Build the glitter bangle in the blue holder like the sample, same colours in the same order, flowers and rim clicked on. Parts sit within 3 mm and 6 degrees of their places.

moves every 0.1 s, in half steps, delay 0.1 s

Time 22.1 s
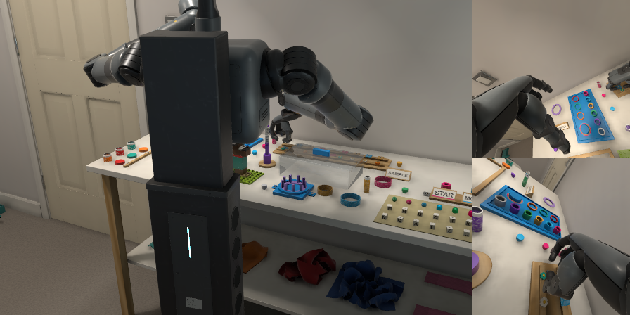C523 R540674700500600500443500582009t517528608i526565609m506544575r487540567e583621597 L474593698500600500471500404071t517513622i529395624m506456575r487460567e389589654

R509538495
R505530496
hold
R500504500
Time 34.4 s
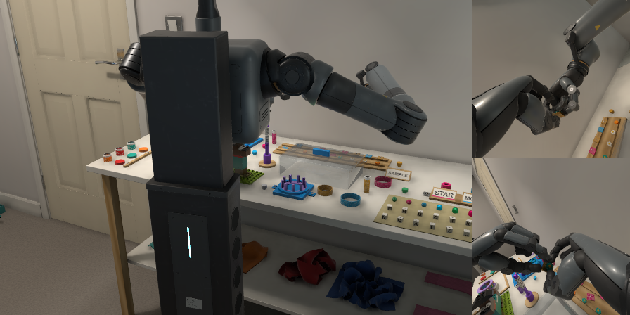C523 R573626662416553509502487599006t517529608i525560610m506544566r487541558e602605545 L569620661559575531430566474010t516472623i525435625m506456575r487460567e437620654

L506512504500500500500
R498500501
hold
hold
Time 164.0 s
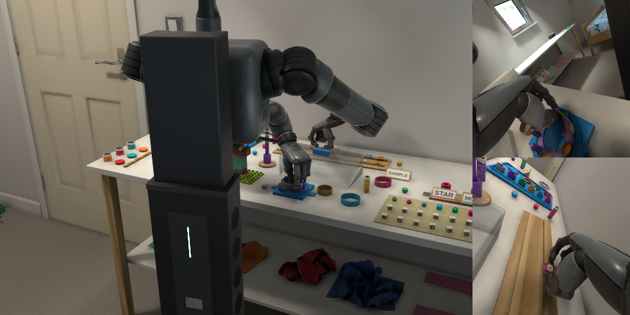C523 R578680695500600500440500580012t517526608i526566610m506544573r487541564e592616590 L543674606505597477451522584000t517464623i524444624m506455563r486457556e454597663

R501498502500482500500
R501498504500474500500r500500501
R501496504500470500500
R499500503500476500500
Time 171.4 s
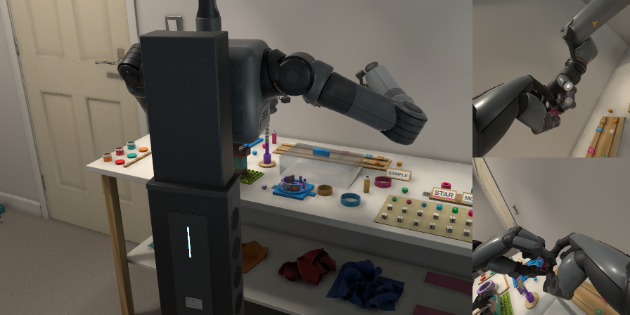C523 R573626662415553510503486599006t517529608i525560609m506544565r487542558e602605545 L569622662560574531430567475009t517472623i525436624m506456575r487459566e440633640

hold
Lt500498500i500501500
Lt500496500i500503500
L500502500
Lt500497500i500503500
L500500500t500497500i500503500
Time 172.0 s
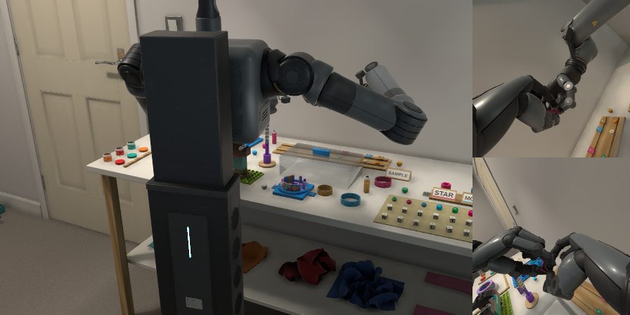C523 R573626662415553510503486599006t517529608i525560609m506544565r487542558e602605545 L569622662560574531430567475004t517468623i525439624m506456575r487459566e440633640

Lt500497500i500503500
Lt500497500i500503500
Lt500497500i500504500
Lt500501500
Lt500498499i500502499m500500499
Lt501494498i500505498m500500497r500500498
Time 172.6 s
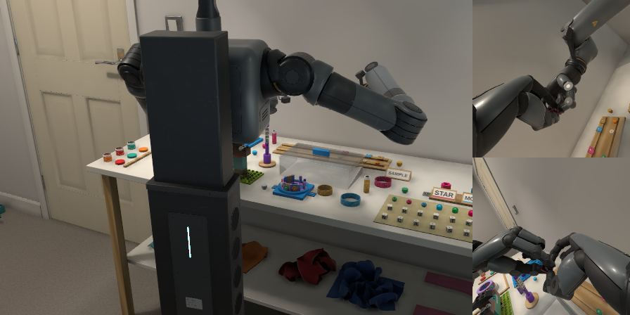C523 R573626662415553509503486599006t517529608i525560609m506544565r487542558e602605545 L569622662560574531430567475000t517466623i524443625m506456575r487459566e440633640

Lt501490497i499508497r500500497
Lm500500497r500500497
Lt501491498i499508497m500500497r500500497
Lm500500497r500500497
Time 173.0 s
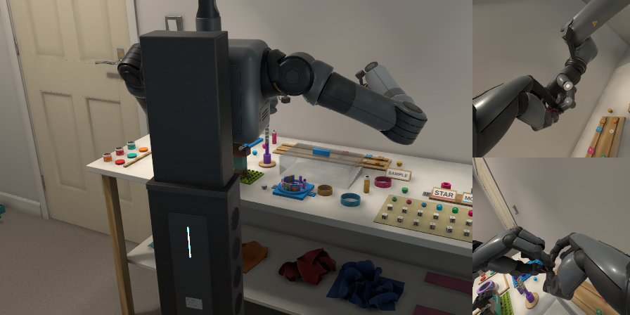C523 R573626662415553510503486599006t518529608i525560609m506544565r487542558e602605545 L569622662560574531430567475000t517464623i524443624m506456572r487459563e440633640

Li499508497m500500497r500500497
Lt501491497m500500497r500500497
Lm500500497
Lt502491497i499509497m500500497r500499497
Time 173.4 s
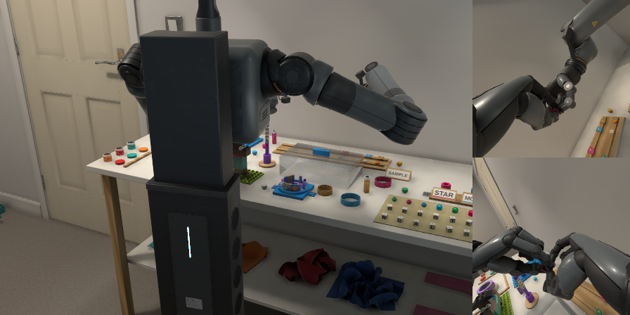C523 R573626662415553510503486599006t518529608i525560609m506544565r487542558e602605545 L569622662560574531430567475000t516464623i524444624m506456567r487459559e440633640

Lm500500497
Lm500499498
Lm500499498r500499499
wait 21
Li499509496
hold
hold
hold
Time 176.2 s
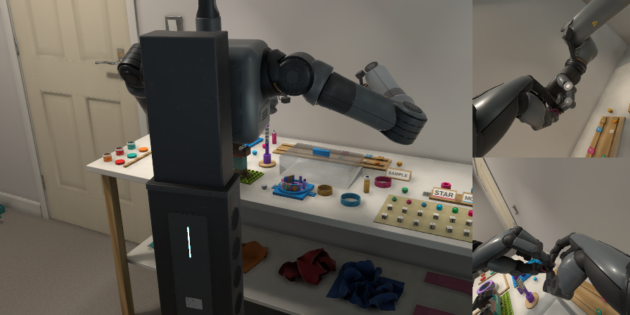C523 R573626662415553509503486599006t518529608i525560609m506544565r487542558e602605545 L569622662560574531430567475000t517464623i524444624m506455563r486457556e440633640

Lt502491497
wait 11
Lt503491497
hold
hold
hold
hold
hold
hold
hold
hold
hold
Rt500504498
Rt500501499i500499499
Rt500499500i500501500
Rt500498500
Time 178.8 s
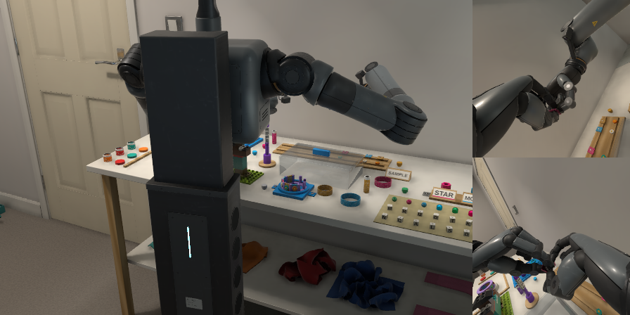C523 R573626662415553509503486599006t517529607i525560609m506544565r487542558e602605545 L569622662560574531430567475000t517464623i524444624m506455563r486457556e440633640

Rt500497500i500502500
Ri500504500m500500502r500500501 Lt502491498i499508497
Rt500501500m500500505r500499505
Rt500501500m500500506
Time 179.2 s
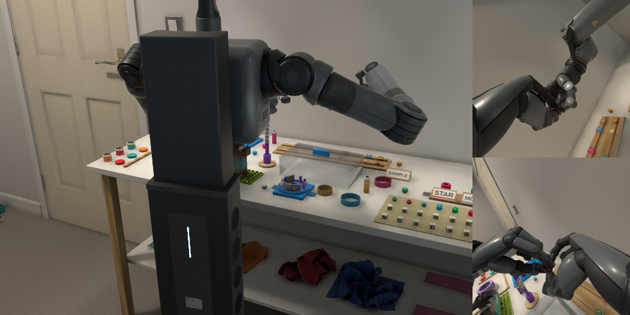C523 R573626662415553510503486599011t517526607i525563609m506544566r487541559e602605545 L569622662560574531430567475000t517463623i524444624m506455563r486457556e440633640

R502500499m500500506r500499506 L497500499500502500500
R520498502m500500505r500500504 L480500492499504503500
R537500505501498496500r500500503 L462502481499508504500
R538514507501492485500 L458516461499516511500
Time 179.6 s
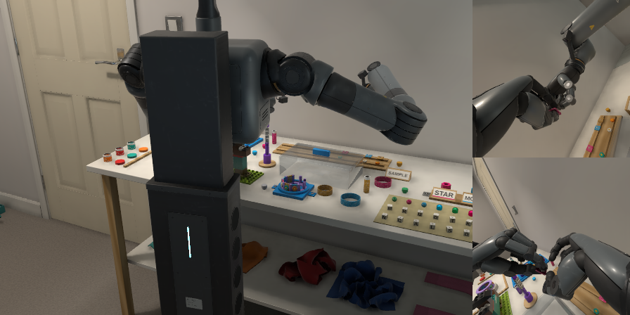C523 R576626662416553509502486599010t517527607i526565609m506544574r487540565e602605546 L566622661559575529428566477000t517463623i524444624m506455563r486457556e438632640

R528530510505488475500m500500501r500500501 L465532444497524518500e456470538
R521540514505486469500 L471540436497528522500
R518544515505486469500 L475544437497530522500
R515546514506486468500 L479546435497530522500
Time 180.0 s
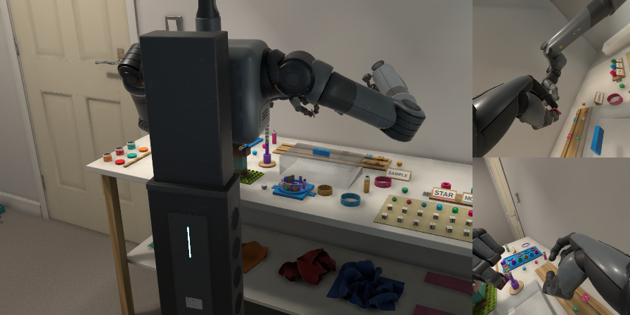C523 R582633664426568504490484598010t517527607i526565609m506544575r487540566e603605552 L559629648553583518417556490000t517463623i524444624m506455563r486457556e429627647

R510546511506484468500e505496528 L480546433497528522500
R510546511504484467500 L480546433497528522500
R511546513506486467500 L481548435497530522500
R511548513506486468500 L481548437498530520500
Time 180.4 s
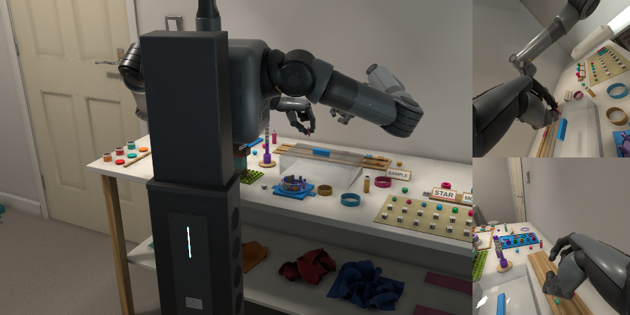C523 R586646667447585499473485595010t517527607i526565609m506544575r487540567e604605559 L554641631540591504409540510000t517463623i524444624m506455563r486457556e427618655

R508548512506484468500 L483548434498530520500
R508548510505486469500 L483550436497530522500
R508548510505486469500 L486552437497528522500t502491497
R508548512506484468500 L487556441497528522500
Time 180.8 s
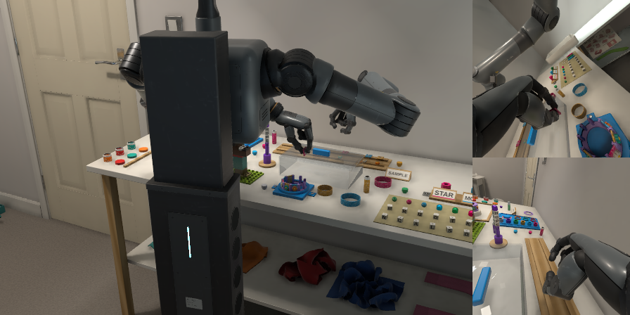C523 R588655669466594497460488591010t517527607i526565609m506544575r487540567e603606562 L550651618528596496408527528000t517463623i524444624m506455563r486457556e430613658

R506548511506484468500 L486560446496528520500
R505550509506486468500 L492556463499520515500
R504550507505486469500 L496548482499512509500e526492502
R502548506505488475500 L498530494499506504500
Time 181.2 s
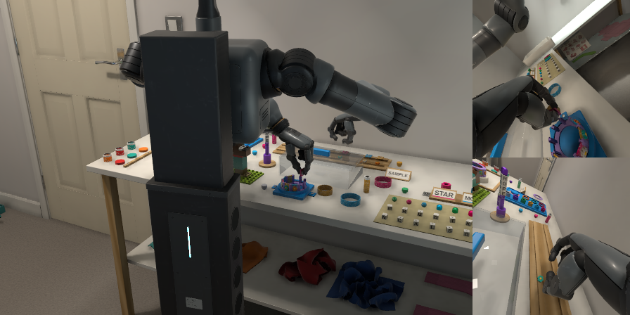C523 R591667671489599498448496585010t517527607i526565609m506544575r487540567e603608566 L548663608514599491411516543000t517463623i524444624m506455563r486457556e439609661

R499544504505492482500 L499510498
R501528502
R500510500
hold
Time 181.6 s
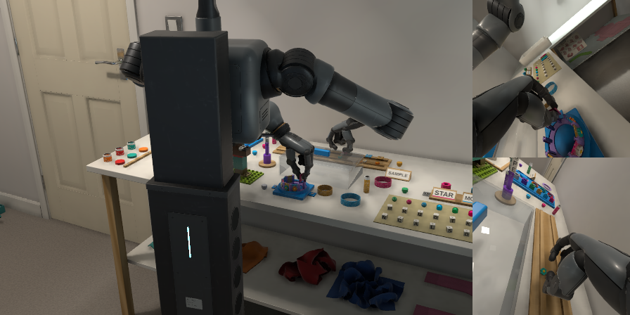C523 R591674672500600500443500582010t517527607i526565609m506544575r487540567e601610567 L548666608512599491412515545000t517463623i524444624m506455563r486457556e441609661

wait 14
Lt503491497
hold
hold
hold
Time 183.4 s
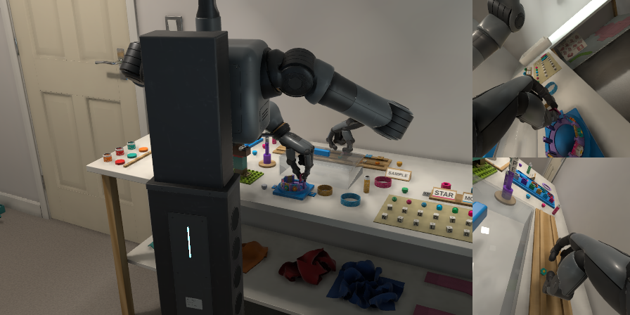C523 R591674672500600500443500582010t517527607i526565609m506544575r487540567e601610567 L548666608512599491412515544000t517463623i524444624m506455563r486457556e441609661

hold
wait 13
R500514500 L500502500497508497500
R502530499500502500500 L498504501496514493500
R500532500 L498506501495516491500
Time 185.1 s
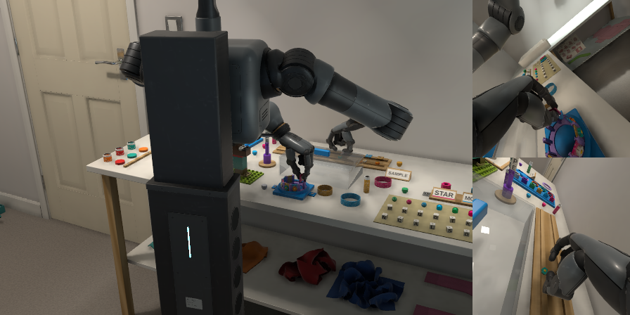C523 R591676672500600500443500582010t517527607i526565609m506544575r487540567e601611567 L548666608514598489414517548000t517463623i524444624m506455563r486457556e441608661

R500526500 L498504501498514492500
L498502501498508494500
R500504500
L499504498
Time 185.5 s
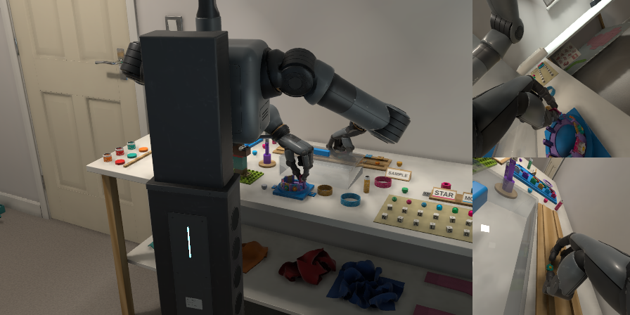C523 R591681672500600500444500583010t517527607i526565609m506544575r487540567e600613568 L548667608518597486419523554000t517463623i524444624m506455563r486457556e441604663

L499508498
L499510498
L500508500
hold
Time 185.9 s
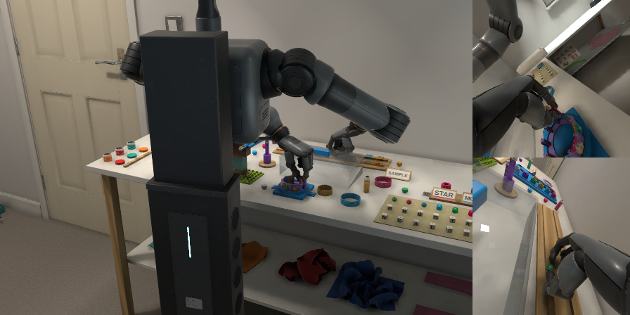C523 R591681672500600500444500583010t517527607i526565609m506544575r487540567e600613568 L548668608518597486419523554000t517463623i524444624m506455563r486457556e441605663

Lt502492497
hold
hold
hold
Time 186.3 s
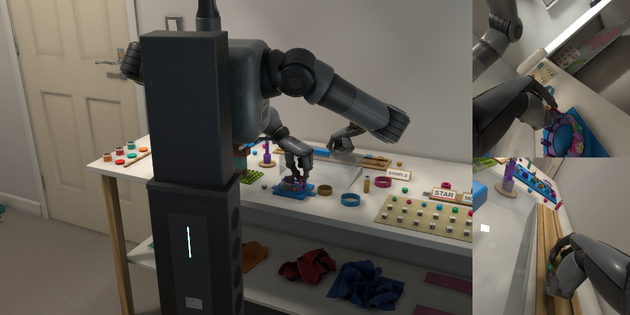C523 R591681672500600500444500583010t517527607i526565609m506544575r487540567e600613568 L548668608518597486419523554000t517463623i524443624m506455563r486457556e441605663

L498504501
hold
hold
hold
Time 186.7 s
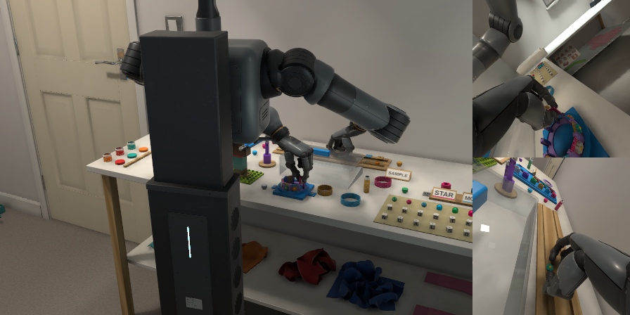C523 R591681672500600500444500583010t517527607i526565609m506544575r487540567e600613568 L547668608518597486419523554000t517462623i524443624m506455563r486457556e441605663

hold
hold
L500504500
hold
hold
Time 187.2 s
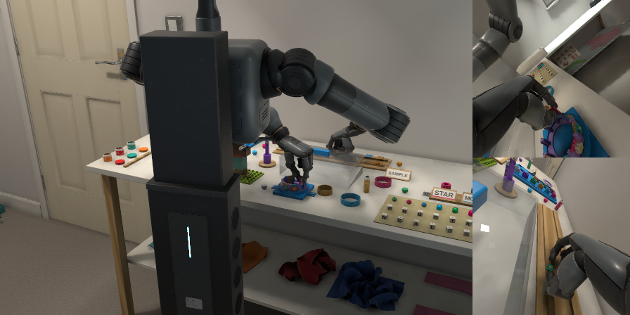C523 R591681672500600500444500583010t517527607i526565609m506544575r487540567e600613568 L547668608518597486419523554000t517462623i524443624m506455563r486457556e441605663

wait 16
Lt502492498
hold
hold
hold
hold
R500498500t500503500i500497499 L498496501
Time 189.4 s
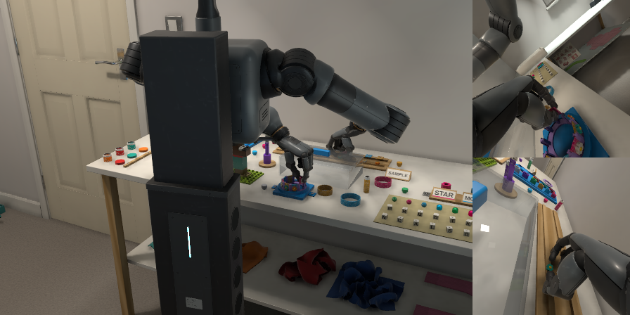C523 R591681672500600500444500583010t517527607i526565609m506544575r487540567e600613568 L548668608518597486419523554000t517463623i524443624m506455563r486457556e441605663

R499498498t500505500i500495499 L498488501
Ri500495500 L500490500
Ri500495500
R498500501i500495500 L500498500
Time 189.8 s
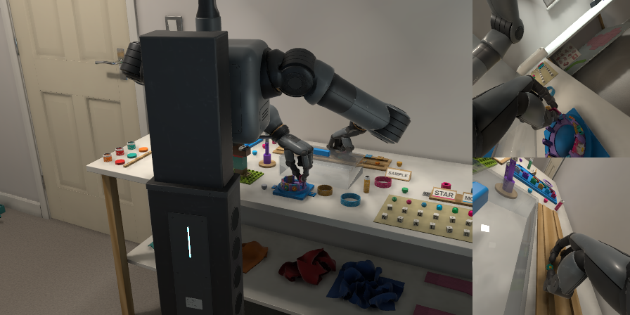C523 R591681672500600500444500583004t517531607i525561609m506544575r487540567e600613568 L547667608518597486419523554000t517463623i524444624m506455563r486457556e441604663

Rt500501500i500495500
Rt500498500i500499500
R500498500t500501499i500499499m500500499r500500499
R504484499t501503498i500498498m500500497r500500497
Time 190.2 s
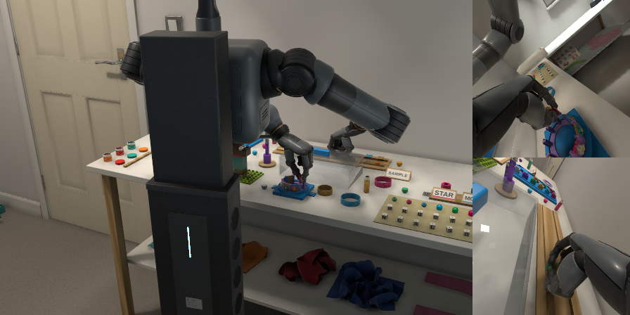C523 R591681672500600500444500583002t517531608i525557609m506544575r487540567e600613568 L547666608518597486419523554000t517463623i524444624m506455563r486457556e441604663

R512470498t501505499i500496498
R541472495i500495498m500500497r500500497
R571482491t500506498i499494497m500500497r500500497
R587488490i499493497m500500497r500500497
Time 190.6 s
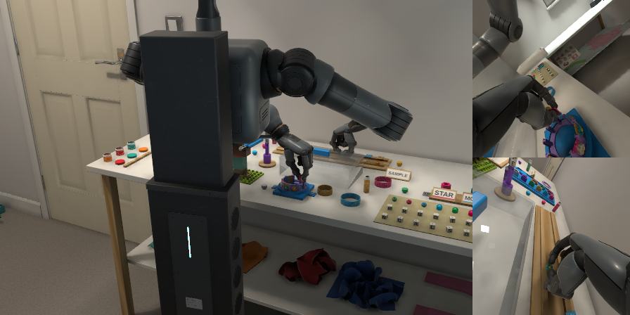C523 R595676671500600500444500583002t518532608i525557609m506544572r487540563e601610567 L547666608518597486419523554000t517463623i524444624m506455563r486457556e441604663

R590492492500498500500t501507497m500500497r500500497
R592492491m500500497r500500497
R585492491
R571494491m500500497r500501498e506484523
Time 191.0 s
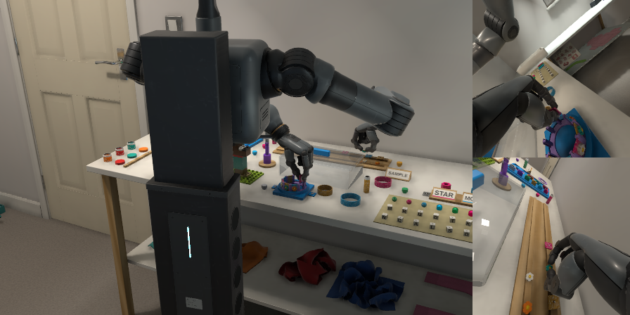C523 R617674669500600500443500582002t517532608i525556609m506544567r487541559e602607571 L547667608518597486419523554000t517463623i524444624m506455563r486457556e441604663

R553496493
R528496497
Rm500501498r500501499
R500500500
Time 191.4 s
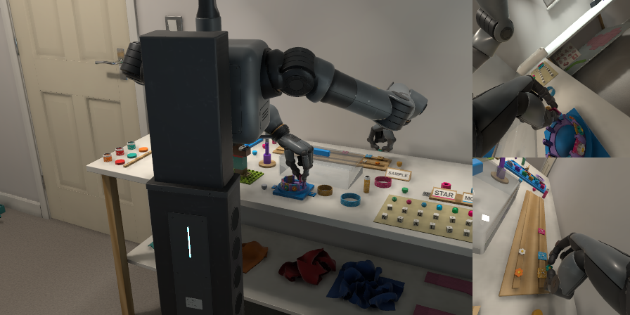C523 R626673668500600500443500582002t517532608i525556609m506544565r487541558e603606574 L547667608518597486419523554000t517463623i524444624m506455563r486457556e441604663

hold
hold
R500500500
Lt503492497
hold
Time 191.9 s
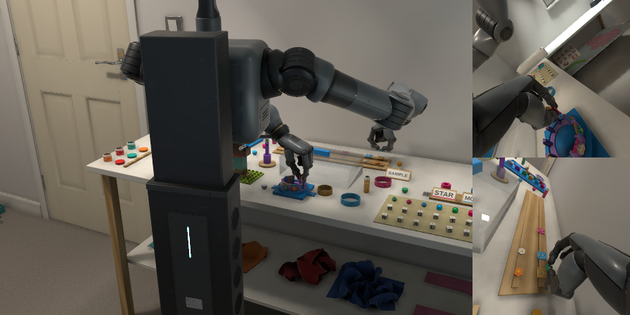C523 R627673668500600500443500582002t517532608i525556609m506545563r487542557e603606574 L547667608518597486419523554000t517463623i524444624m506455563r486457556e441604663

hold
hold
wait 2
Lt502492498
hold
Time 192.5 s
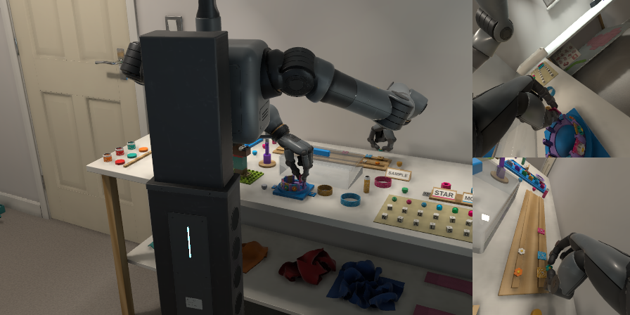C523 R627673668500600500443500582002t517532608i525556609m506545563r487542557e603606574 L547667608518597486419523554000t517463623i524444624m506455563r486457556e441604663

hold
Lt502491497
hold
hold
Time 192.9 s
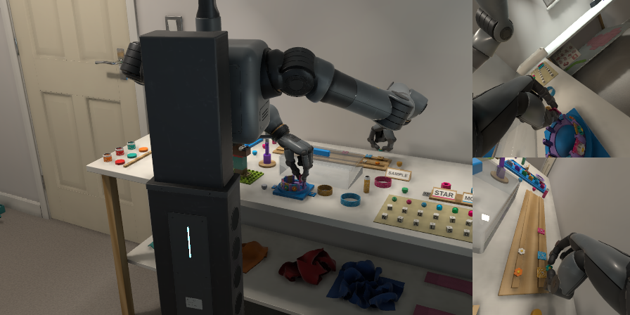C523 R627673668500600500443500582002t517532608i525556609m506545563r487542557e603606574 L547667608518597486419523554000t517463623i524444624m506455563r486457556e441604663

hold
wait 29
R500516500t501509496i499492495
R499532498t502513494i499488492
R499532498
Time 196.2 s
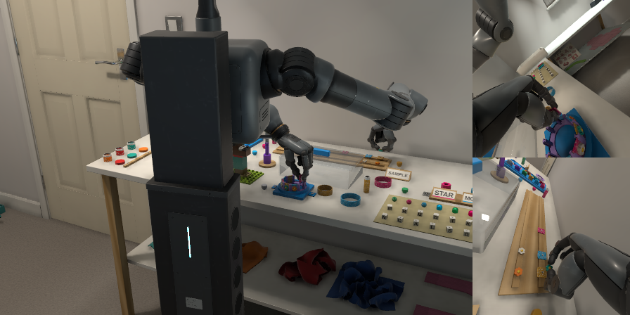C523 R627674668500600500443500582002t517532608i525556609m506545563r487542557e603606575 L547666608518597486419523554000t517463623i524444624m506455563r486457556e441604663

R499522498t502514494i499487492
R498516501
R498518501
R500522500
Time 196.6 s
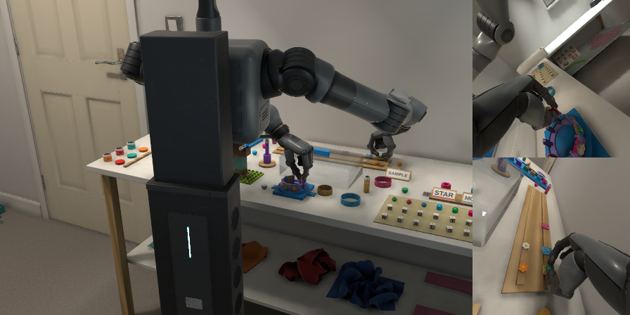C523 R627679668500600500443500582002t517532608i525556609m506545563r487542557e601608576 L547666608518597486419523554000t517463623i524444624m506455563r486457556e441604663

R499528498
R499528498
R501524497
R501512497
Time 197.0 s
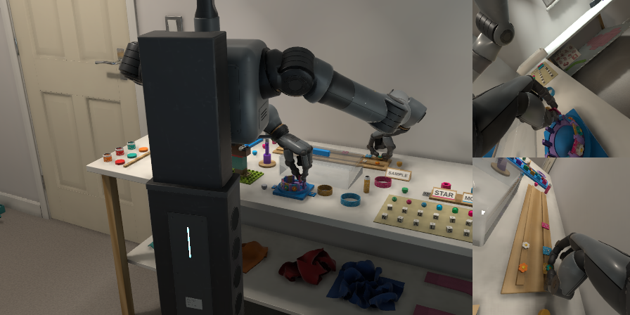C523 R627680668501600501443500582003t517531607i525556609m506545563r487542557e601609577 L547666607518597486419523554000t517463623i524444624m506455563r486457556e441604663

R501500497
R499498498
hold
hold
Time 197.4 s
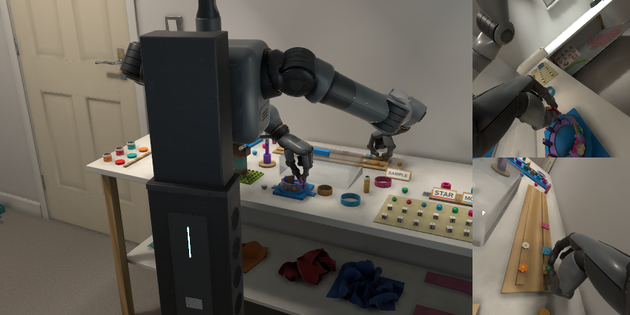C523 R627680668500600500443500582002t517532608i525556610m506545563r487542557e601608576 L547667608518597486419523554000t517463623i524444624m506455563r486457556e441604663

R499500498
hold
hold
hold
hold
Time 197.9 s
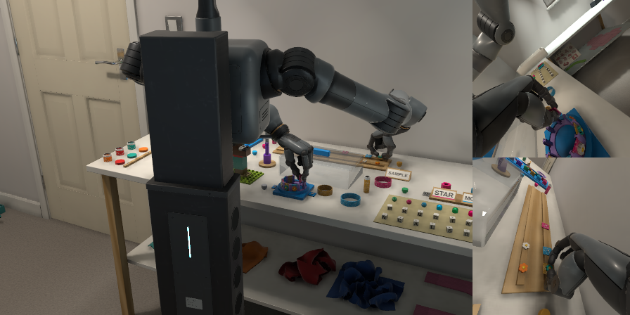C523 R627680668500600500443500582002t517532608i525556610m506545563r487542557e601608576 L547666608518597486419523554000t517463623i524444624m506455563r486457556e441604663

hold
hold
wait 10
Rt501509496i499491495 L498502501500504500500
Rt500502499i500498499 L499502503500506500500
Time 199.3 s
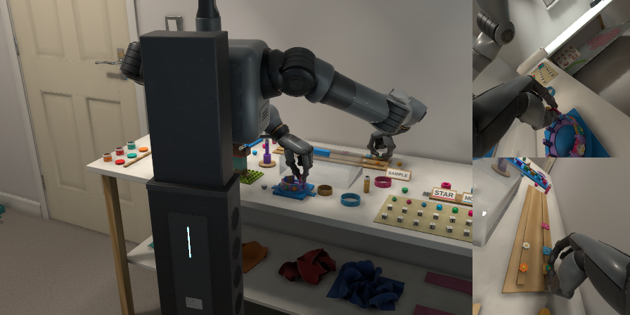C523 R627680668500600500443500582002t517532608i525556610m506545563r487542557e601608576 L547667608518597486419523554000t517463623i524444624m506455563r486457556e441604663

Rt500499500i500501500 L499504503499504498500
R500500500500498500500t500498500i500502500 L500508500
R501500502500488500500t500497500i500503500 L499510498500502500500
R499498504500478500500t500496500i500506500m500500502r500499501 L500508500
